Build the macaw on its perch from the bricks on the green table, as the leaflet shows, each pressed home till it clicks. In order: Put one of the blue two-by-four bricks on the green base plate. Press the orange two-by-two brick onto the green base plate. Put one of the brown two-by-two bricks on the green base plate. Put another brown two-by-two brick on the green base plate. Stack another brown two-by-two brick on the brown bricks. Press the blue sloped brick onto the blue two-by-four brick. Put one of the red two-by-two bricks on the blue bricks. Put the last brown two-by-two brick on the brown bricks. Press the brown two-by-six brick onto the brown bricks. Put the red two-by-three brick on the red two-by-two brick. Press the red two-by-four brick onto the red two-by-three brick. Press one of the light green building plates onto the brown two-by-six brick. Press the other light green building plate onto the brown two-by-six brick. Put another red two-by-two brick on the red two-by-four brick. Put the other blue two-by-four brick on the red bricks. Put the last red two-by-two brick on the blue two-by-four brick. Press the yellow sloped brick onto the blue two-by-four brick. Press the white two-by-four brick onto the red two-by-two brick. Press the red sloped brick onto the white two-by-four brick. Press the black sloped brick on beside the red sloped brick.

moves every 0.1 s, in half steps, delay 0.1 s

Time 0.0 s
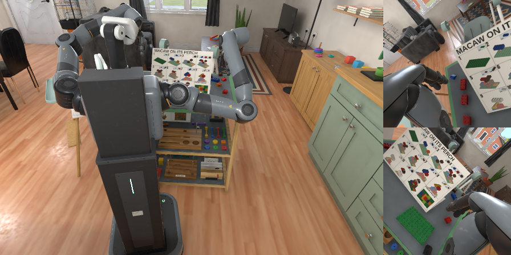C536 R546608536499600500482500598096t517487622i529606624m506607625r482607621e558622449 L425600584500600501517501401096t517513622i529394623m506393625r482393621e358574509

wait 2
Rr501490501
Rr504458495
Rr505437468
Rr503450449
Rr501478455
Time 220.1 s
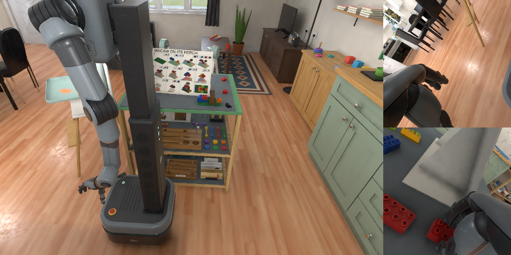C536 R410668621500600500592500462025t516526623i525567624m506568625r487542557e405539608 L385726416480597486582509443096t517513622i529394623m506393625r482393621e427593402

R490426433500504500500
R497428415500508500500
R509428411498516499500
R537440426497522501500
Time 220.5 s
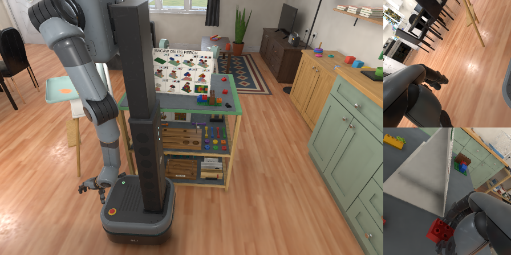C536 R409652608500600501591501459025t517526623i525567624m506568625r487542557e404521608 L385726416480597486582509443096t517513622i529394623m506393625r482393621e427593402

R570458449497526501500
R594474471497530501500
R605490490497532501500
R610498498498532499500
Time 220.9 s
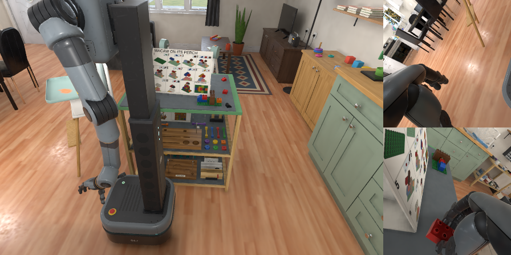C536 R422642596500600501582501442025t516526623i525567624m506567624r487542557e404509605 L385726416480597487582509443096t517513622i529394623m506393625r482393621e427593402

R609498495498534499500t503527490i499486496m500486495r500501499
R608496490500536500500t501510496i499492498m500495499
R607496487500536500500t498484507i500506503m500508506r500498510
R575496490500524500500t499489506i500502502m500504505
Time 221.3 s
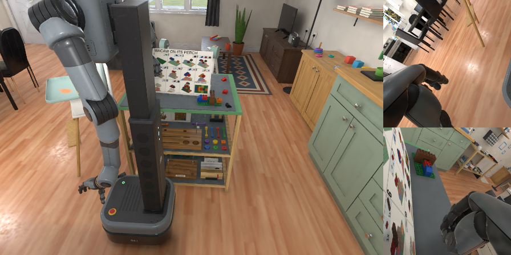C536 R445642595500600500564500423000t518548617i524557622m506553619r486543556e407509605 L385726416480597486582509443096t517513622i529394623m506393625r482393621e427593402

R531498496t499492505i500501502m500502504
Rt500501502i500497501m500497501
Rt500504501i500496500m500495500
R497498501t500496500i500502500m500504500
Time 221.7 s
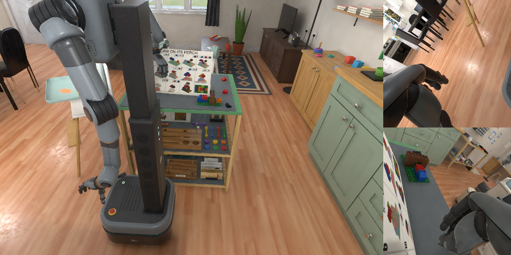C536 R455641593500600500556500417003t517537624i525559625m506556625r487540566e408512606 L385726416480597486582509443096t517513622i529394623m506393625r482393621e427593402

R493492496t500489500i501509500m500511500
R484484492500496500500t500484500i501514500m500516500
R462480486500488500500t500482500i502516500m500517500
R441480477500480500500t500482500i502517500m500517500
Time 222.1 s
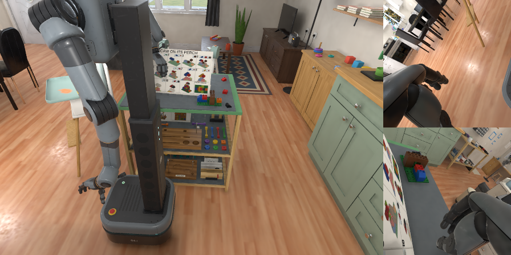C536 R453640593500600500557500418019t517529624i525565625m506565625r487540567e407509605 L385726416480597486582509443096t517513622i529394623m506393625r482393621e427593402

R426488470500472500500t500485500i501514500m500514500
R420496469500466500500
R425506469500462500500
R434516473500462500500
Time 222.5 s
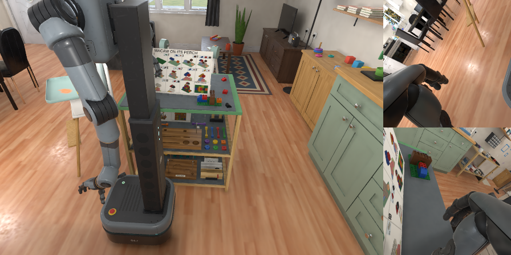C536 R438637587500600500572500431056t517510624i527583625m506583625r487540567e403504603 L385726416480597487582509443096t517513622i529394623m506393625r482393621e427593402

R449538480500462500500
R464560487500462500500
R474576493500464500500
R482584496500468500500
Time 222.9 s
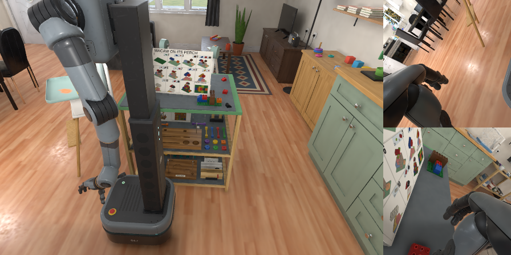C536 R427644582500600500589500454059t517509624i527584625m506584625r487540567e405512606 L385726416480597487582509443096t517513622i529394623m506393625r482393621e427593402

R489576495501474498500
R492560495503482499500
R493542496
R498526496
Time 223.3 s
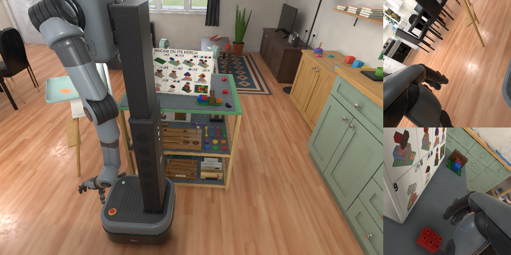C536 R424660581500600500596500472059t517509624i527584625m506584625r487540567e410531608 L385725416480597486582509443096t517513622i529394623m506393625r482393621e427593402

R499512497
hold
hold
hold
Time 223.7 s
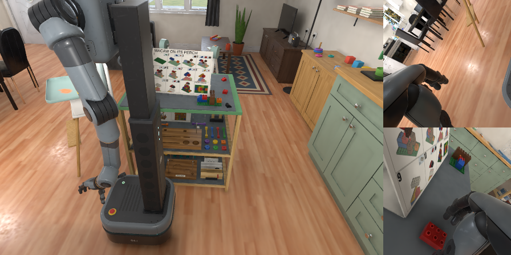C536 R423664581500600500596500473059t517509624i527584625m506584625r487540567e410535608 L385726416480597486582509443096t517513622i529394623m506393625r482393621e427593402

hold
R506508501t500502500i500497500m500497500
R511516502t500504500i500495500m500495500
R509524501m500495500
R504530500t500504500i500495500m500495500
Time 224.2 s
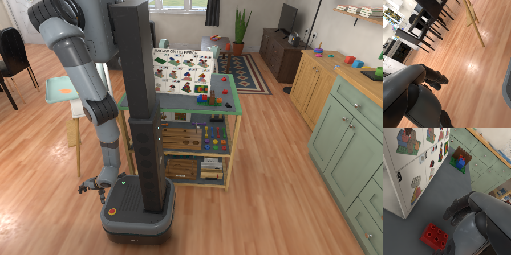C536 R424666581500600500596500473055t517510624i527582625m506582625r487540567e411536608 L385726416480597487582509443096t517513622i529394623m506393625r482393621e427593402

R501528498t500503500i500495500m500495500
R500522500t500504500i500495500m500495500
R500512500t500504500i499495500m500495500
Rt500504500i499495500m500495500
